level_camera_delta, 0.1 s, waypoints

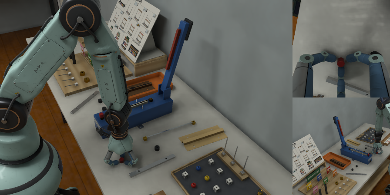R -93 863 692, 0 100 0, 87 0 49, 28, tips 0 -22 132, 19 11 132, -19 11 133. Base. Camera 863, 0 62 78, 100 0 0

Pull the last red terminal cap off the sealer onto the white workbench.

R500485500500499500501t500499500i501500499m499500499 B500500500
